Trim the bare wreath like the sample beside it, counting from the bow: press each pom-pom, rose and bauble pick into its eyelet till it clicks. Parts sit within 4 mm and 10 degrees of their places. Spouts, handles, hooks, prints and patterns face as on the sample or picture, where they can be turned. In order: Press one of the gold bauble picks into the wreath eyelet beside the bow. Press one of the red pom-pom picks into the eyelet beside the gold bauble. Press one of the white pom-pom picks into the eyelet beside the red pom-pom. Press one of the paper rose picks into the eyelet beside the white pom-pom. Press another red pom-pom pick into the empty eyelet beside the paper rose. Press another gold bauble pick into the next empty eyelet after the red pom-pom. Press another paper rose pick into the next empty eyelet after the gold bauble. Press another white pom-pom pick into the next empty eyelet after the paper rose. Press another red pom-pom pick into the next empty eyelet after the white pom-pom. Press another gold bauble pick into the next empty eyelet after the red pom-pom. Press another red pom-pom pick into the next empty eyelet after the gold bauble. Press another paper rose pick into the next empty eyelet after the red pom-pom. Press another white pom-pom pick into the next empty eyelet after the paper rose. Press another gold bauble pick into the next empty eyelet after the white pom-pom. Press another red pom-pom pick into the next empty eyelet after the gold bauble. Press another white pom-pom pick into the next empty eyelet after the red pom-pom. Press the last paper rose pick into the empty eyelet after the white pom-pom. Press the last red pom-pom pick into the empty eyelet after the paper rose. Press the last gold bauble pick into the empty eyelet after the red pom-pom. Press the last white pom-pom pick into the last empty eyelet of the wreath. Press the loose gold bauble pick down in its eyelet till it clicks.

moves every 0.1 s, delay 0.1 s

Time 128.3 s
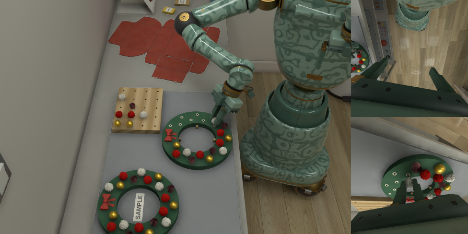C548 R538760485464591478548499412017e513700552 L633700486501600501596500472110e701638465

R500515500
R500515500
R501515501
R501516501
R501506501
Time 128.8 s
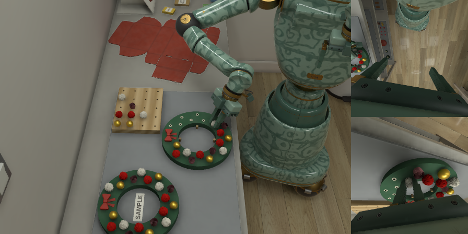C548 R538763484462590477548498412017e513702552 L633699487500600500596500472110e701638465

R501496501
R501493501
hold
hold
hold
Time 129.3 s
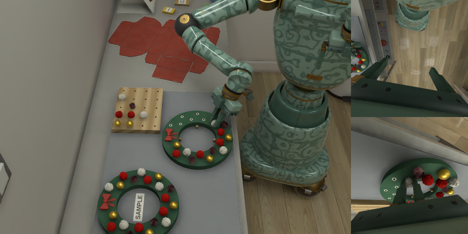C548 R538762484464591479548499412017e513701552 L633699486501600500596500472110e701638465

R500501500
R500503500500500501512
R500503501
hold
hold
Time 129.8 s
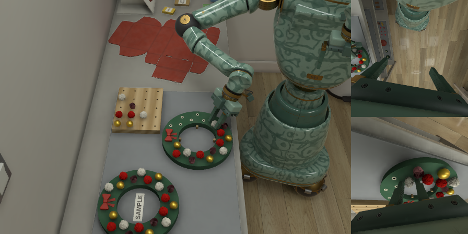C548 R538763485463590479548499412029e513702552 L633700486501600500596500472110e701638465

R501498500
R501491500
R499483500500499500507
R491476500500496500500
R481473500500493500500
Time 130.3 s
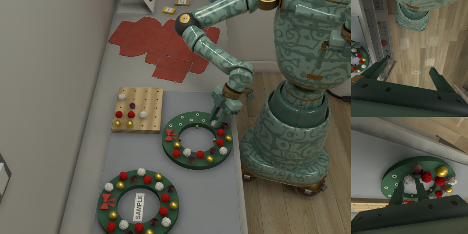C548 R538758484464591478550499413036e512698553 L633700486501600501596500472110e701638465

R468481500500491500500
R456491500500491500500
R449498500500491500500
R448499500500491500500
R449499500500490500500
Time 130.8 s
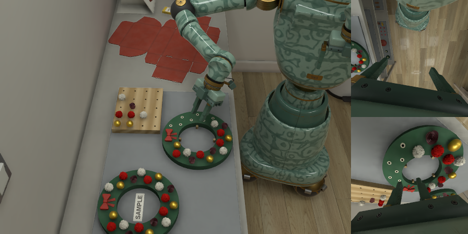C548 R517752484467591473563499422036e508690567 L633700486501600501596500472110e701638465

R449499500500490500500
R449500500499491500500
R449500501499491501500
R450500501500490501500
R449499500500490500500
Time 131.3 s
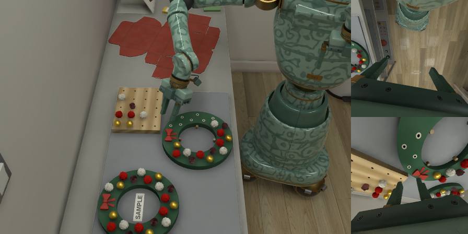C548 R490752484472590467575499434036e508686573 L633700486501600500596500472110e701638465

R450499499500490500500
R451500500500490501500
R458502500500491501500
R466505500500491500500e501505486
R478508499500492501500
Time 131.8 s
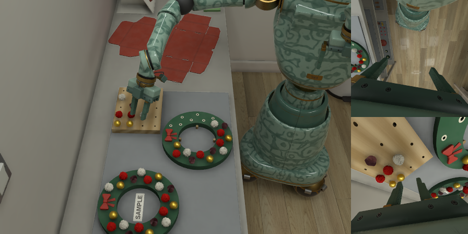C548 R465753484478590463585499447036e508688567 L633700486501600500596500472110e701638465

R487508499500494501500
R495506500
hold
hold
hold
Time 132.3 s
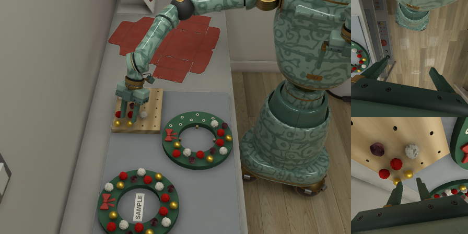C548 R460756484480590461589499454036e509690565 L633699486501600500596500472110e701638465

R501509501500499500500
R501517501
R501519500
R501513500
R501506500
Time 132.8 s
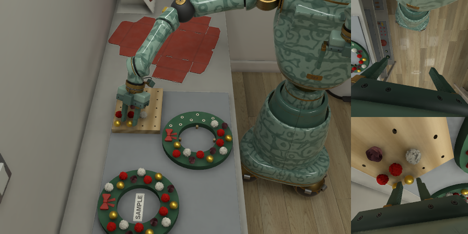C548 R460762484481590461589499454036e509693563 L633700486501600501596500472110e701638465

R500502501
hold
R500499500500500500494
R501499500
hold
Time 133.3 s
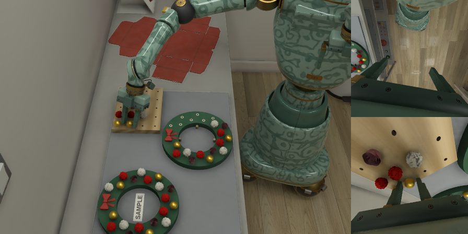C548 R460763484481590461589499454030e509693563 L633700486501600500596500472110e701638465

R500499501500500500494
hold
R500499500500500500494
hold
R501500500500500500494
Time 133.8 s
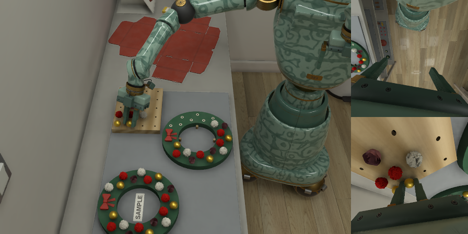C548 R460763484481590461589499454024e509693563 L633700486501600501596500472110e701638465

R500499501
R500493501
R501486500
R503476500
R507470501
R523471503
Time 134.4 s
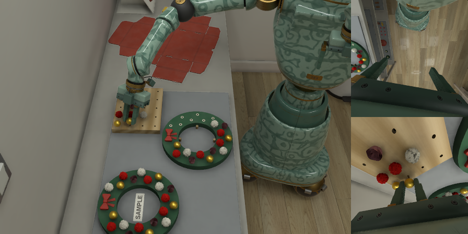C548 R461756484480590461589499454024e508689566 L633700486501600501596499472110e701638465

R540479506
R551488507
R556496508
R557500508500500499500
R558500507
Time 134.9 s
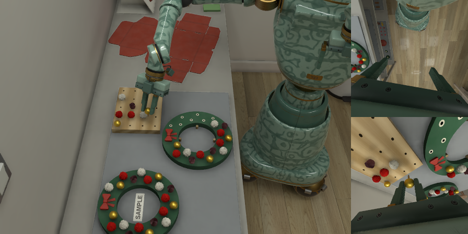C548 R483748487480590461589500454024e508682578 L633700486501600501596499472110e701638465

R558500507
R558500507
R557500508
R556501508
R557501507
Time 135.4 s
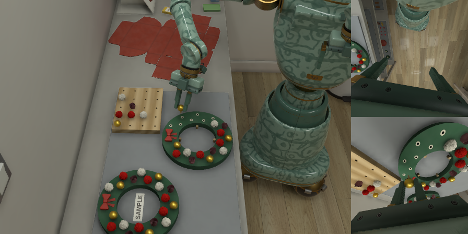C548 R513748491480590461589499454024e509681580 L633700486501600501596499472110e701638465

R555503506
R545509506
R534515505
R520516503
R510514501
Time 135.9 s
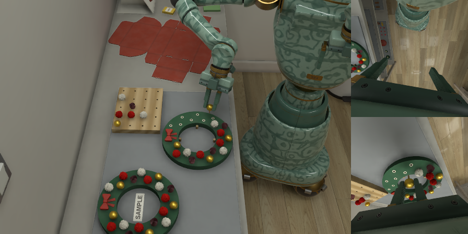C548 R537752494481590461589499454024e508688574 L633700486501600500596499472110e701638465

R504508501
hold
hold
hold
R500503500e499498499
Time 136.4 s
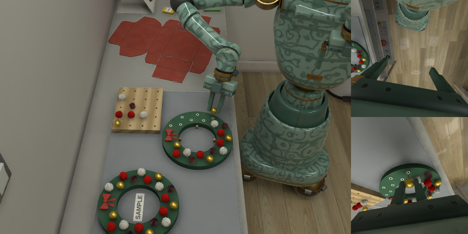C548 R538755494481590461589499454024e509689573 L633700486501600500596500472110e701638465

R500507500e500499496
R500508500e500502498
R500509500
R500512500
R500514500
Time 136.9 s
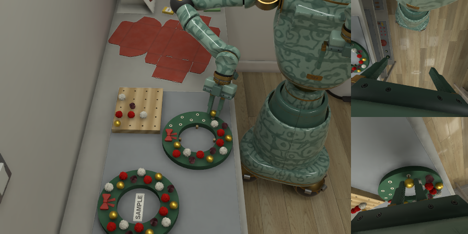C548 R538760494481590461589499454024e509690572 L633700486501600500596500472110e701638465

R500515501
R500514501
R500515501
R500516501
R500506501
